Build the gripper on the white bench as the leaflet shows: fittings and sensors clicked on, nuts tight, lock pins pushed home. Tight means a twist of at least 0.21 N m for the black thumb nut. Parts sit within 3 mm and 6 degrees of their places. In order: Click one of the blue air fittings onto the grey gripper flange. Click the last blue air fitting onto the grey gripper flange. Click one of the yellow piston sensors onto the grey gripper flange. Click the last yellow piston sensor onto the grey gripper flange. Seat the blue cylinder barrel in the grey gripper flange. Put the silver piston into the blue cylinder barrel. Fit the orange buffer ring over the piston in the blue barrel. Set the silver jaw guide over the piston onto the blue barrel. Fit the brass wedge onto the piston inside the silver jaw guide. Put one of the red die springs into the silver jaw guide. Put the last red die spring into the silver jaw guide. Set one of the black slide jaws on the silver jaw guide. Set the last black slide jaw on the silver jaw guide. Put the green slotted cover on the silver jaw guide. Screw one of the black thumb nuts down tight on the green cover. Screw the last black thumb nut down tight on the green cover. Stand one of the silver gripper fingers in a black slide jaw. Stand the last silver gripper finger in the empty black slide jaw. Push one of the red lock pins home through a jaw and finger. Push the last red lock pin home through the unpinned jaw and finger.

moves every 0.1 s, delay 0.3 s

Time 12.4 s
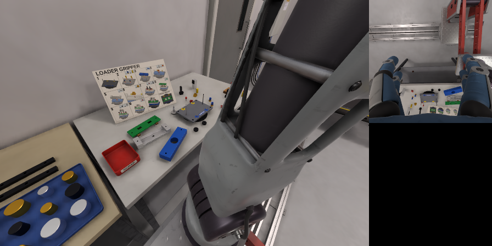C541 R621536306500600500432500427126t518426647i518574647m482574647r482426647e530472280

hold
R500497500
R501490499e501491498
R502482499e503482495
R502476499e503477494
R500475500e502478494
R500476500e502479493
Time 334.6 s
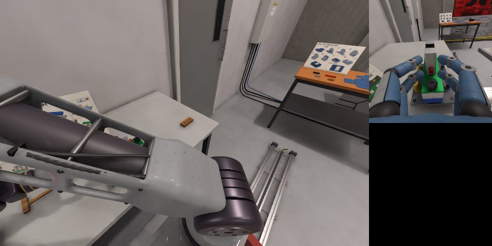C541 R416602320567525570571505430033t518475647i518524647m482524647r482476647e431516276

R509477508495516535500
R509478509493519534500
R509478509492520533500
R509478509491522531500
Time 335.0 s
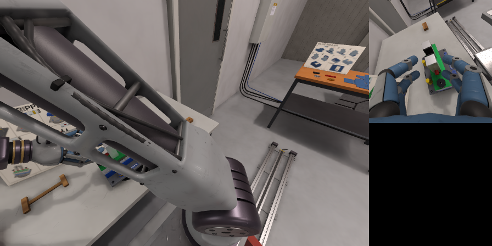C541 R418593323555562557549532419049t518467646i518532647m482533647r482468647e452494281

R509478509489524529500
R509479509487525527500
R509479509486525525500
R509484509486524522500
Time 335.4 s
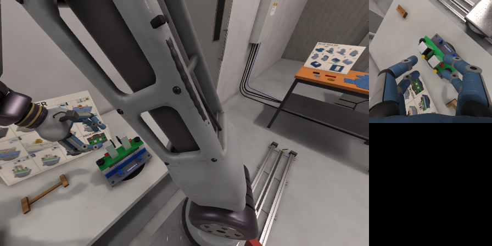C541 R421585326533588534505534406049t518467646i518533647m482533647r482467647e476480286

R507491508487521518500
R504498505490514511500
R502500502495507505500
hold
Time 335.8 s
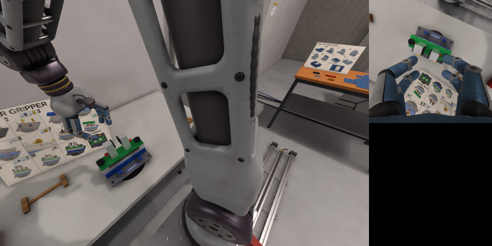C541 R424578329508599508463510408050t518467646i518533647m482533647r482467647e495474287

hold
hold
hold
hold
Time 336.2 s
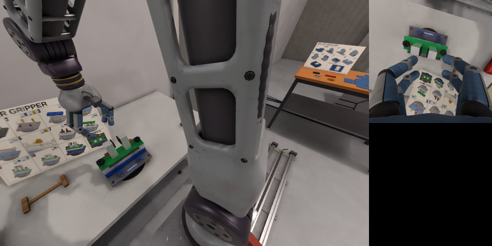C541 R425577329501600500454501411050t518467646i518533647m482533647r482467647e499473287

hold
hold
hold
hold
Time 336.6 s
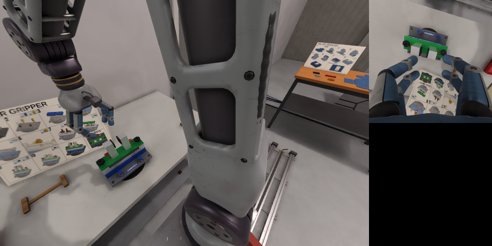C541 R425578329501600500454501411050t518467646i518533647m482533647r482467647e499473288

hold
hold
hold
hold
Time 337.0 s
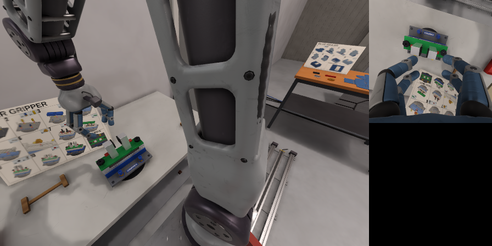C541 R425578329501600500454501411050t518467646i518533647m482533647r482467647e499473287

done
